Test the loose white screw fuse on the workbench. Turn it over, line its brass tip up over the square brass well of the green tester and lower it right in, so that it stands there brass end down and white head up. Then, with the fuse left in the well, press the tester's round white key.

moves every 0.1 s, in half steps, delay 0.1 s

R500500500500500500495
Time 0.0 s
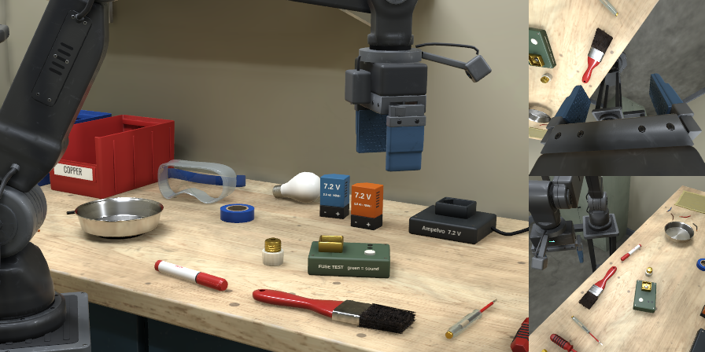C513 R531553503500600500520500402094

R493506514501494497500
R484514533502482495488
R474522555503472492500
R468530571504466489492
R462532578503464488500
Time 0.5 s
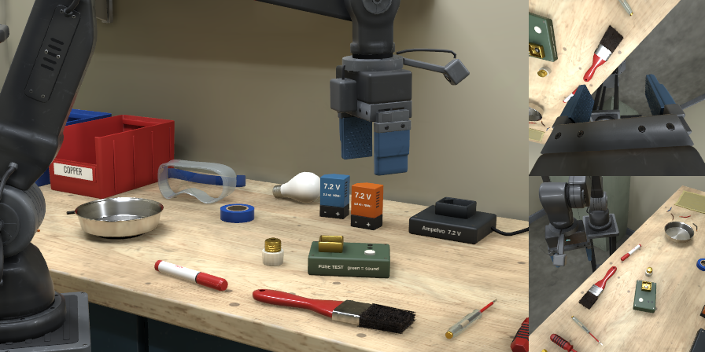C513 R528557512504600502535500406078

R461532581506464489493
R460532583507462490500
R460534583507462490494
R459536581509464490500
R459536581509464491493
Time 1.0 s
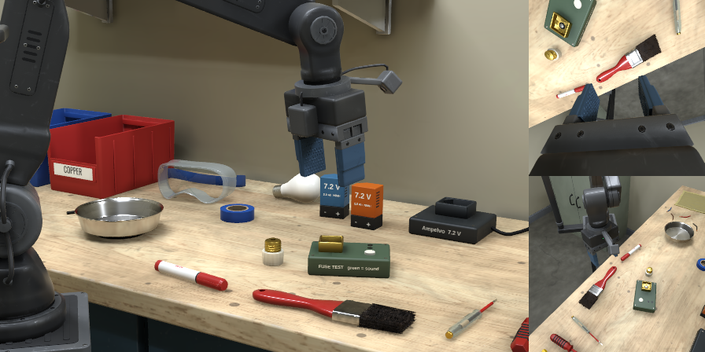C513 R516567536513598511567500426063

R460538579509462491500
R461540576510462493500
R464540573510464493500
R467542569511464495500
R469546564513462494500
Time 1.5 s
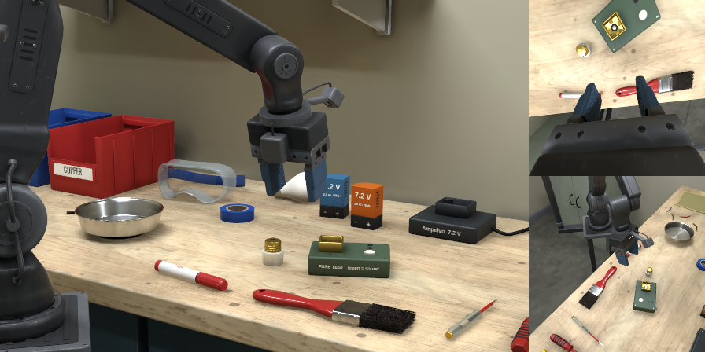C513 R506578556514596525588500452056

R473548558513462494500
R476548550512464497500
R480550544512464497500
R487550534512464497500
R492548526510468498500
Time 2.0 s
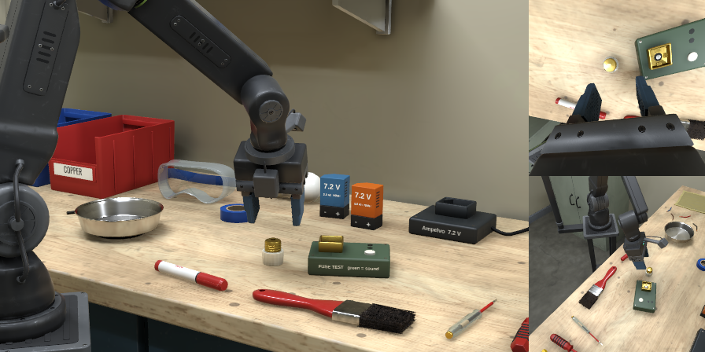C513 R500590568507592537598500481056

R498534514508478499500
R498514505
hold
hold
R500502500
R501514508
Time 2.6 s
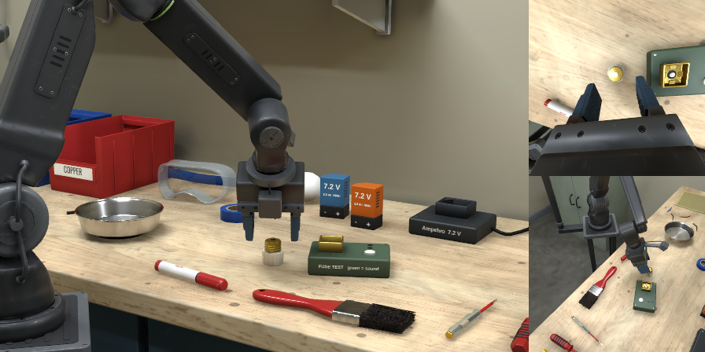C513 R499596571503591542600500494056

R500528515500500500492
R501538517
R501540513500500500489
R501534506
R499526503
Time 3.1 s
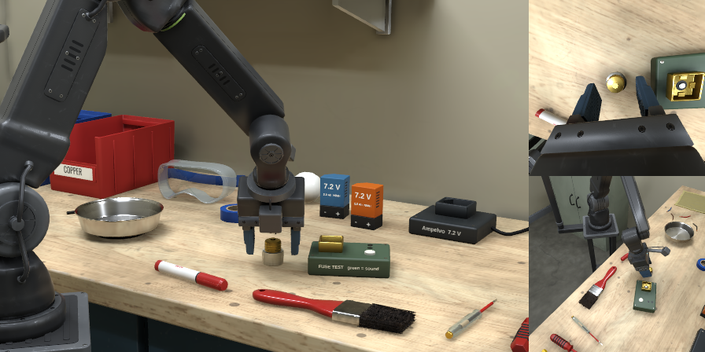C513 R500603574503591542600500494056

R500514500
hold
hold
R500500500500500500481
hold
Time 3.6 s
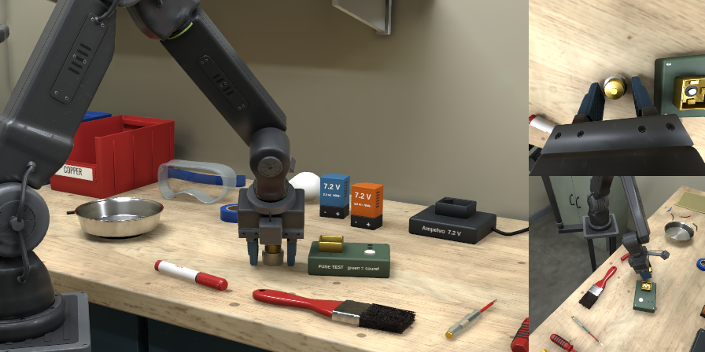C513 R500606574503591542600500494045

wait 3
R500500500500500500492
hold
hold
R500492500487500501500
R499484498475500502500
R499482498466500502500
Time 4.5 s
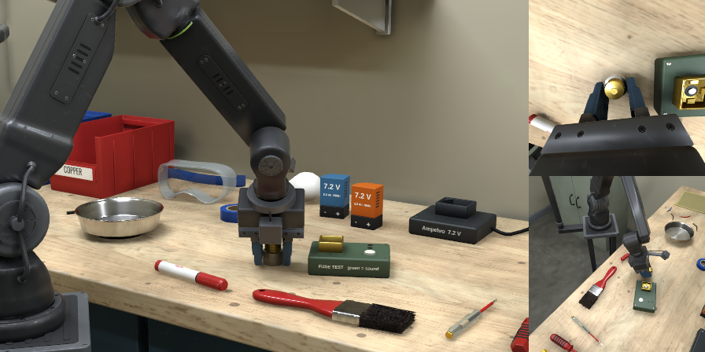C513 R500605574502593537600500494032

R501484497463500501500
R502486499461500502500
R501490497460500503500
R501492497460500503500
R499492498461500502500
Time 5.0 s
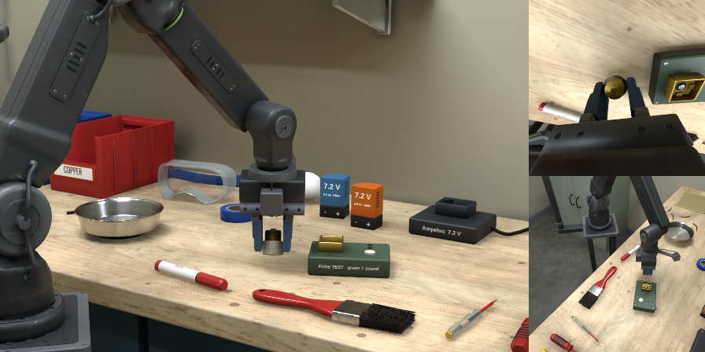C513 R500602574500600506600500495032

R499494498461500502500
R500496500461500502500
R500498500460500503500
R500498500460500503500
R500500500461500502500
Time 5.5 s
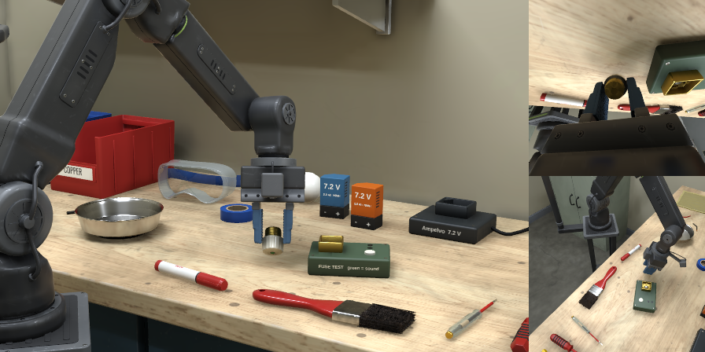C513 R500600573498594466600500495032

R499500498461500502500
R500502500461500502500
R500504500461500502500
R500506500460500503500
R500506500460500503500
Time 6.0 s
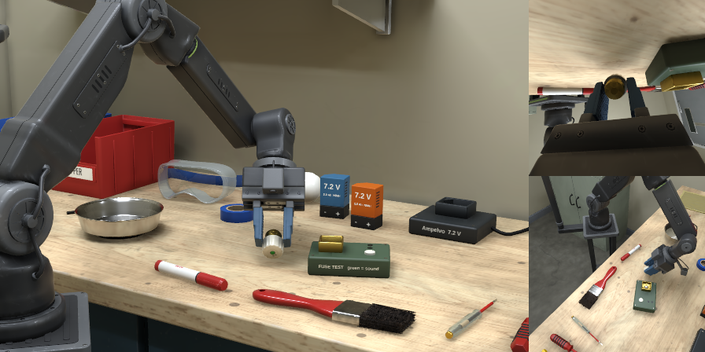C513 R500601573497576435600500495032

R500508500462500504500
R500510500462500504500
R500512500468500501500
R501512502477500502500
R501508502487500501500
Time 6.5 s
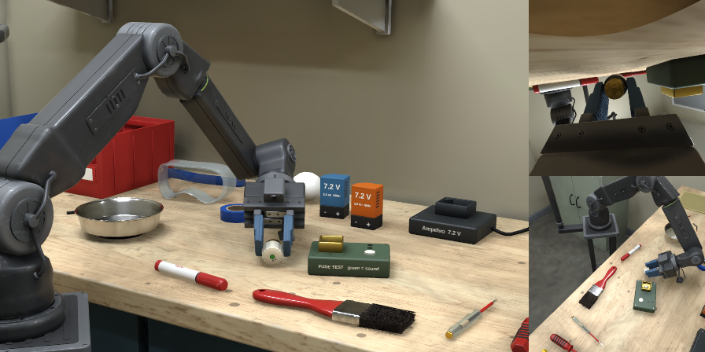C513 R500603573495551414600500494032

hold
hold
R499502498502500499510
hold
hold
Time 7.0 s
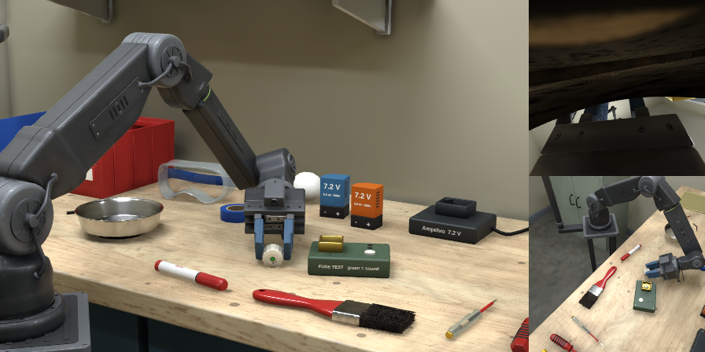C513 R500604573495548412600500494032

hold
hold
R500500500
R500500500503500501500
R499500498513500501500
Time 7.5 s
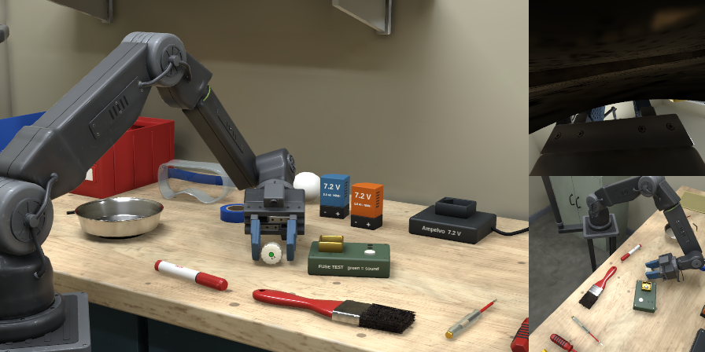C513 R500604573495548413600500494042

R500500496528500499500
R500500496536500497500
R501500497539500498500
R501500497540500497500
R501502497540500497500
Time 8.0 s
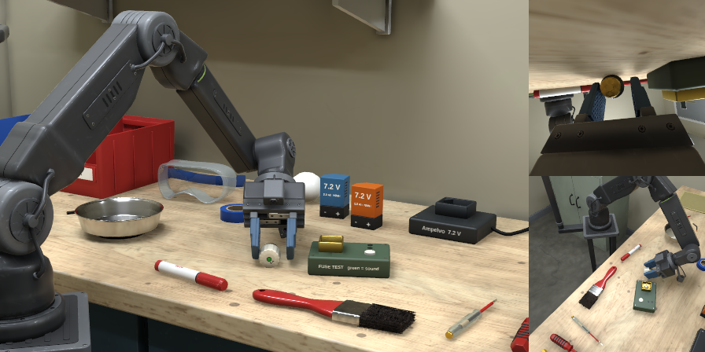C513 R500604572496570429600500495042

R499502498539500498500
R499502498539500498500
R499502498540500497500
R501502497540500497500
R502502499539500498500
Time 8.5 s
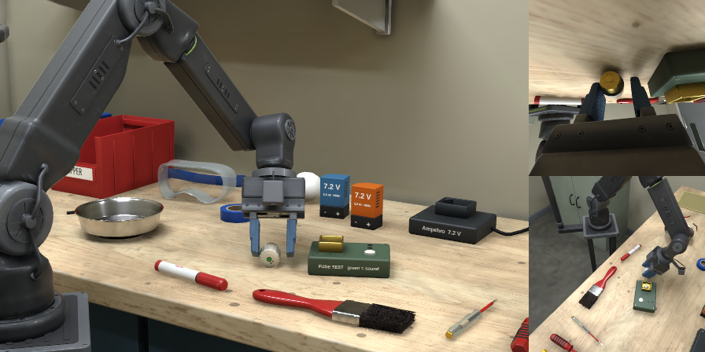C513 R500605572498591459600500495042

R500504500539500498500
R500504500539500498500
R501502497539500498500
R500502500540500497500
R500504500540500497500
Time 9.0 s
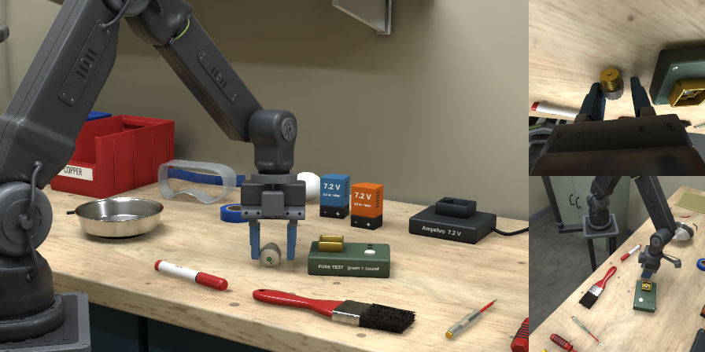C513 R500606571499600494600500495042

R500504500539500498500
R500504500539500498500
R498504501536500497500
R499502503530500498500
R501500502517500499500
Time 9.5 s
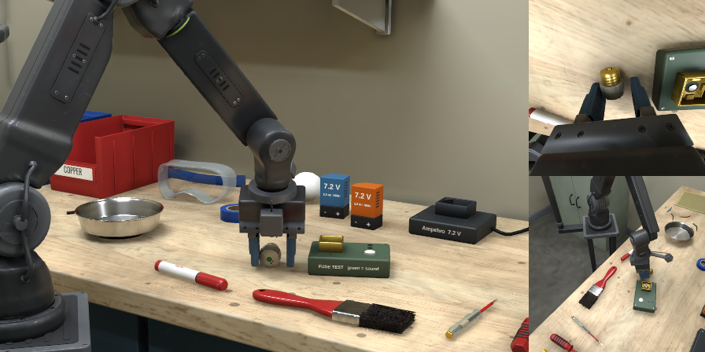C513 R500607572502596526600500494042

R500500500507500501500
hold
R500500500500500500500
hold
R500500500500500500484
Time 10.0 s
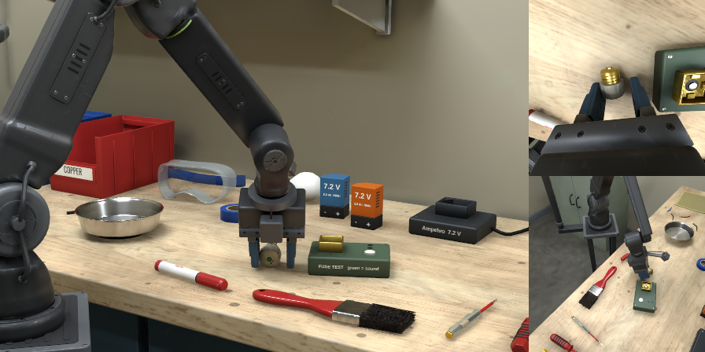C513 R500607572502594534600500494042

hold
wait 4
R500500500500500500492
hold
hold
R500482500491496500500
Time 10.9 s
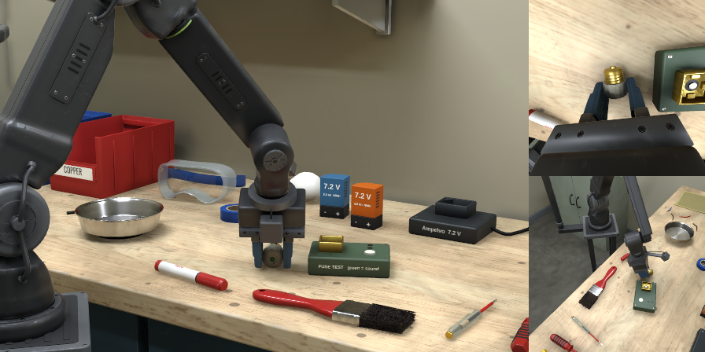C513 R500607572502594534600500494032

R502464499481492502500
R504456500472490501500
R506458499468490501500
R508462499464488498500
R512468497464488498500
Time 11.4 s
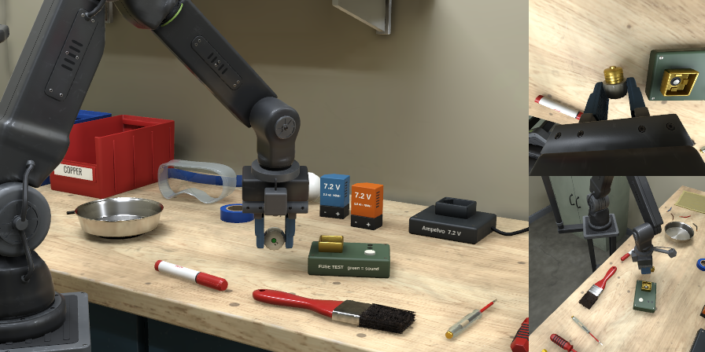C513 R500598572499599516600501501032

R514472496464488498500
R514474498466488497500
R516476497466488497500
R519478498465488496500
R521480497465488496500
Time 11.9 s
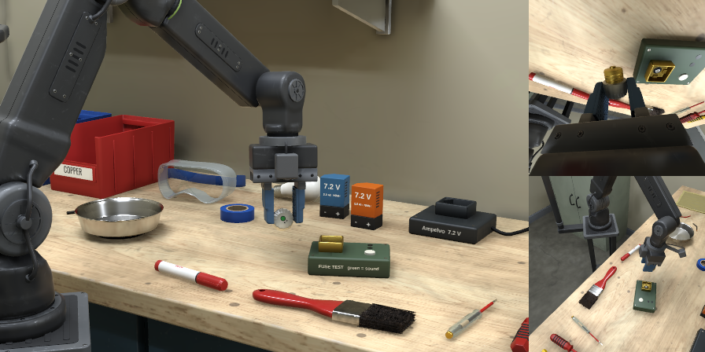C513 R505590571502598481599501513032

R521484497465488496500
R523488497465488496500
R525488498464488494500
R525490498464488494500
R525492498465488491500
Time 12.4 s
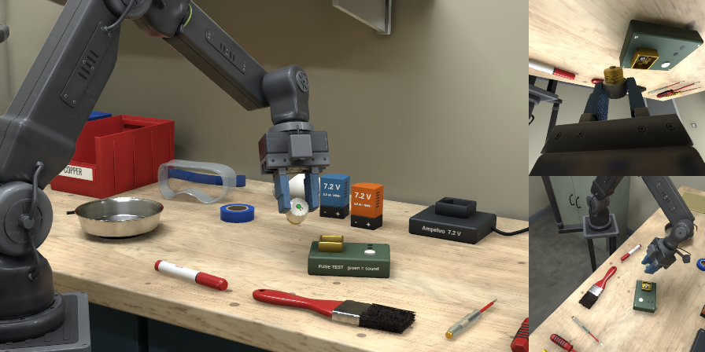C513 R511586570510586451597502524032

R525496498465486491500
R525496498465488491500
R525498498465488491500
R523500498467488490500
R522502499467488489500
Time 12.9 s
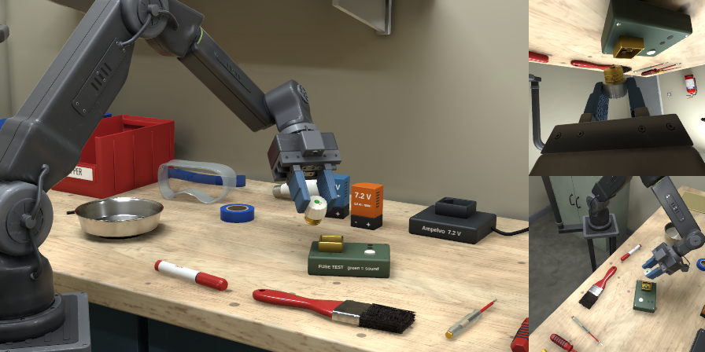C513 R517585569523566428594504534032

R520504500467488489500
R516506502467488489500
R513508501468488486500
R509510500470490487500
R504510500475490489500
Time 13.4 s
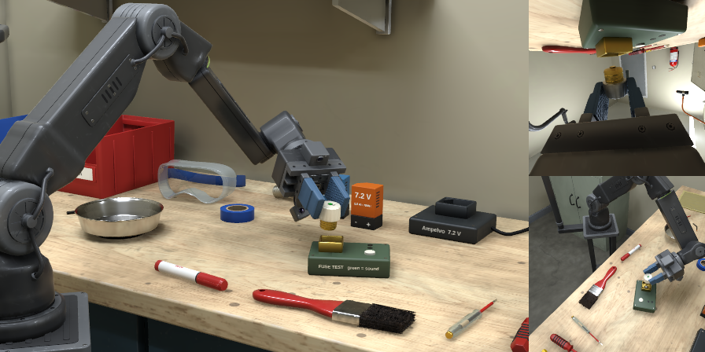C513 R522586570536541416591504542032

R501506502484494494500
hold
hold
hold
R500502500
R499506498
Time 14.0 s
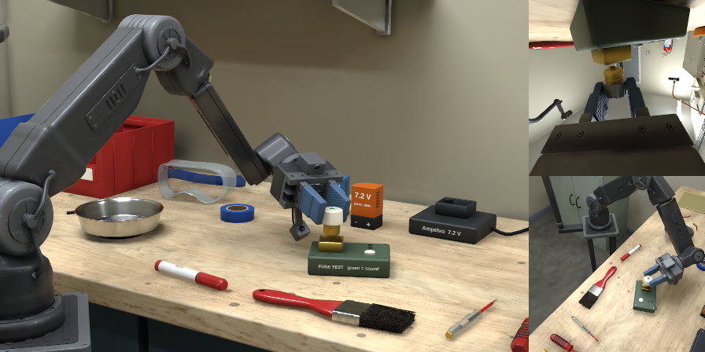C513 R522588570542528414589505545032

R499510498
R500512500
R500512500
R500512500
R500512500
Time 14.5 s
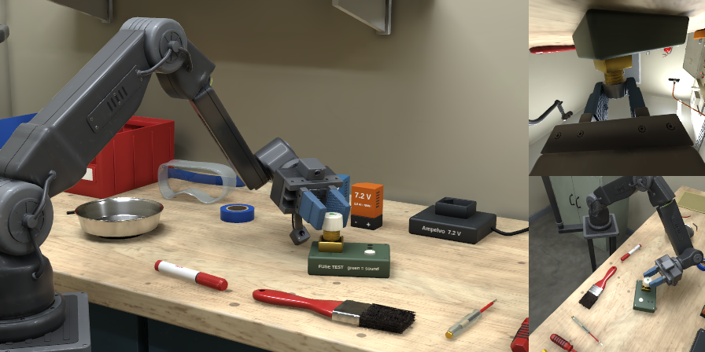C513 R522590570542528414589505545032

R500512500
R500508500
hold
hold
R500500500
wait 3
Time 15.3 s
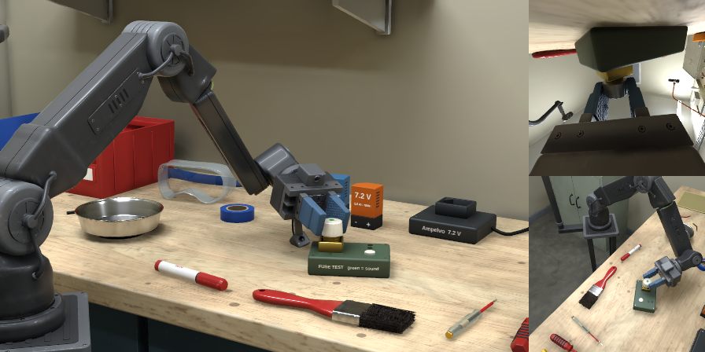C513 R522592570542528414589505545032

R500500500500500500515
hold
hold
hold
hold
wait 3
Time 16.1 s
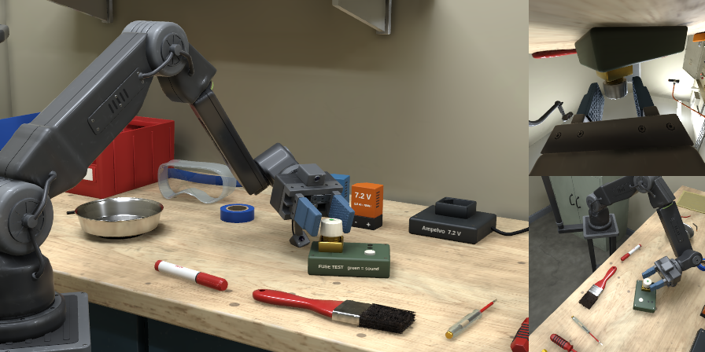C513 R522592570542528414589505545047

R500496500503500501500
R500484500513500505500
R500474500521500508500
R499472503527500512500
R500474504531500515494
R502478505533500516500
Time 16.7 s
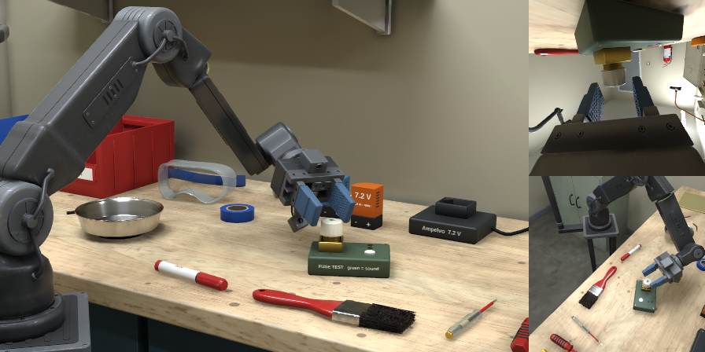C513 R522588570540542419589504546047

R510486502533500516480
R516494497533502516500
R523500492533502516470
R528504490534500513500
R533506485534500513475
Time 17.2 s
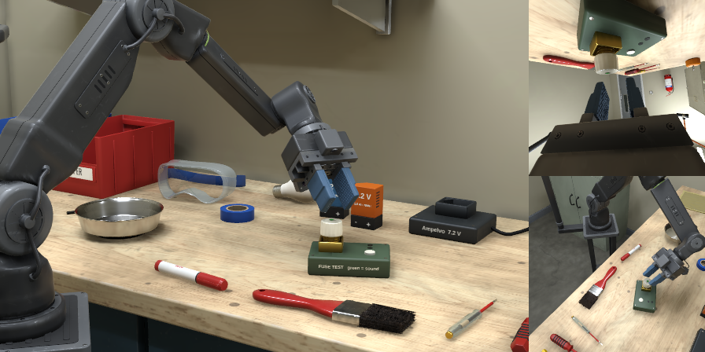C513 R526585569530572438589503546021

R534508483533500516500
R530514484533500516500
R527520488533502516500
R520528491533502516500
R513534494531500517500
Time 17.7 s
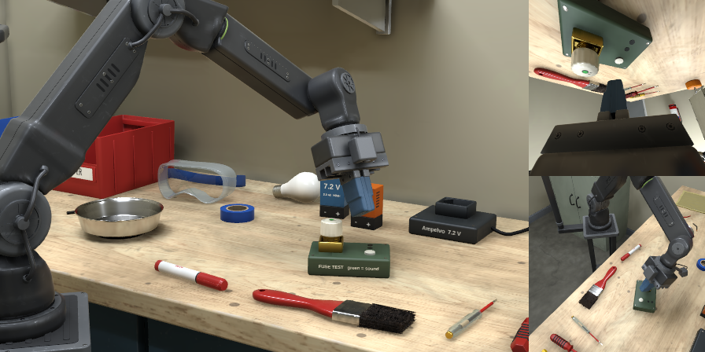C513 R533588566519590461589501546000

R507536497531500515500
R503536497533502516500
R501534497533502516500
R500526500530502513500
R501518502522500510500
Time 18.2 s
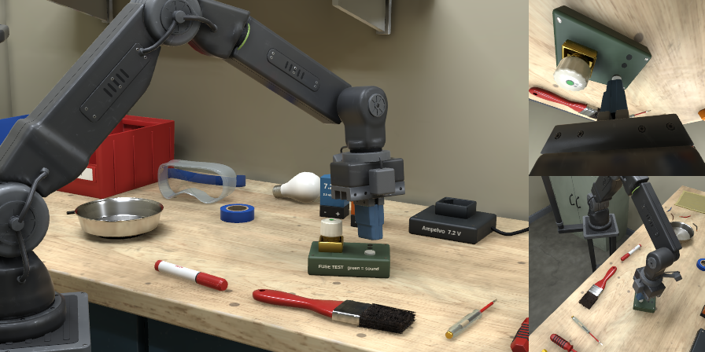C513 R536598565503600492589500545000

R500508500511500506500
hold
hold
hold
R500504500
R500510500
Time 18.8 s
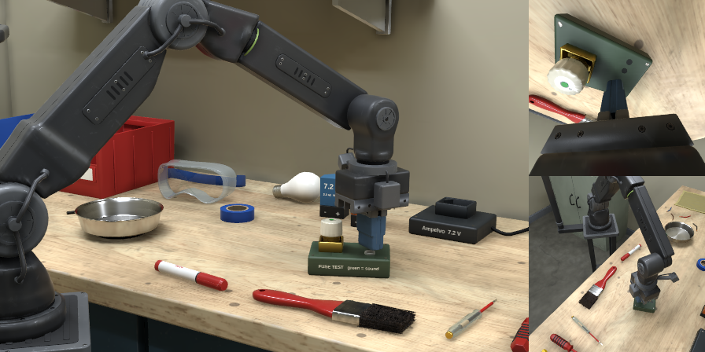C513 R535599565500600500589500545000

R500512500
R500512500
R500512500
R500512500
hold
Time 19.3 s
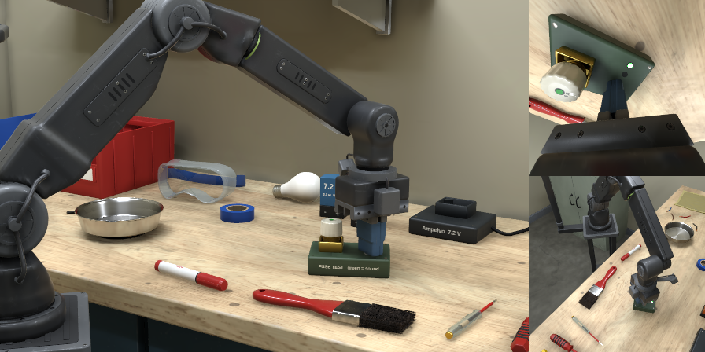C513 R536602565500600500589500545000

hold
R499488498
R497466499500500500540
R497438499500500500540
R495420498500500500540
R491410495500500500540
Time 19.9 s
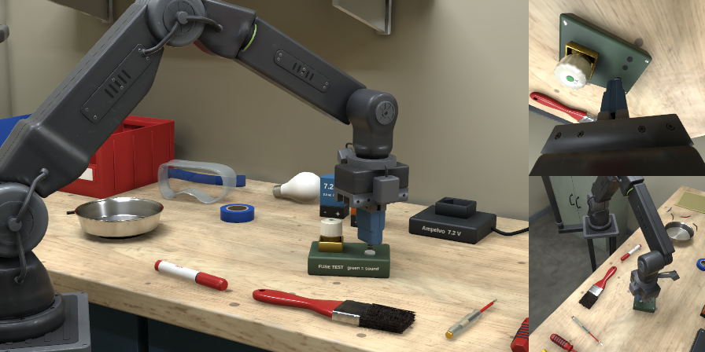C513 R535595565500600500589500545000

R489408494500500500540
R487416495500500500540
R485430496500500500540
R487448495500500500540
R491464495500500500540
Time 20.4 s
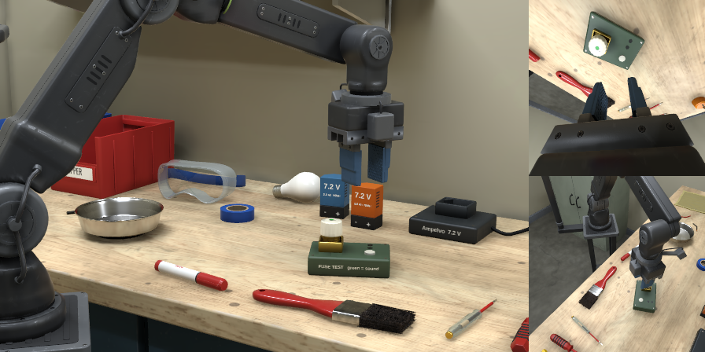C513 R532573564500600500589500545039

R497482497500500500540
R500494500500500500537
hold
hold
hold
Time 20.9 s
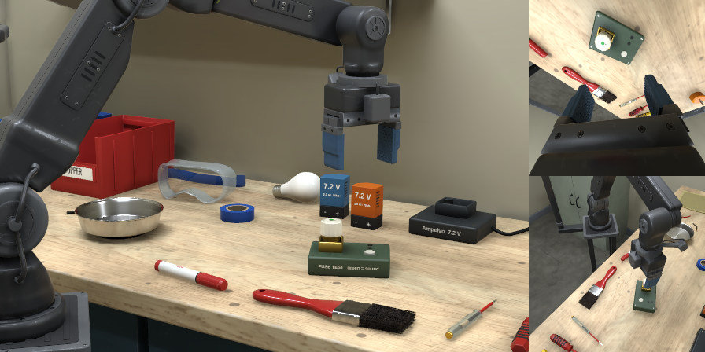C513 R531568563500600500589500545084

hold
hold
hold
hold
hold
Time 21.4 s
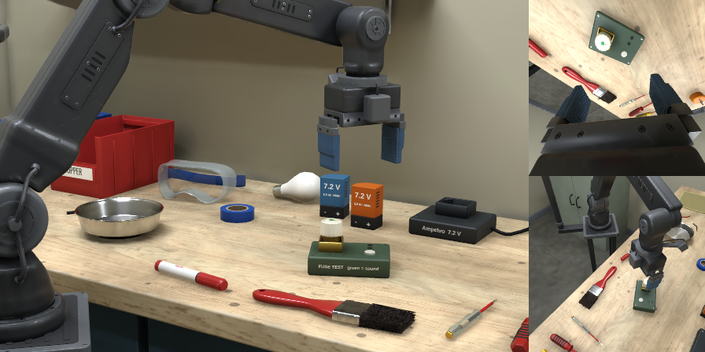C513 R531568563500600500589500545094

hold
hold
hold
hold
hold
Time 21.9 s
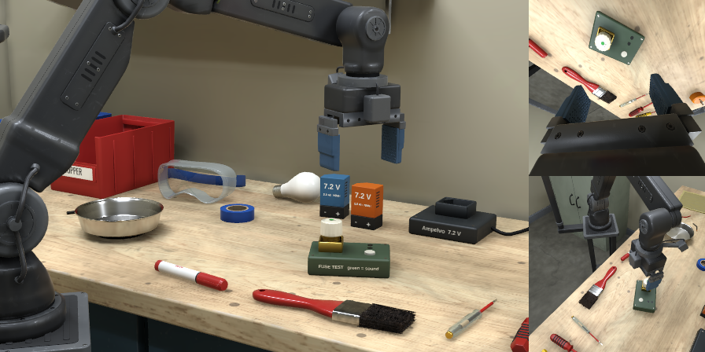C513 R531568563500600500589500545094

done
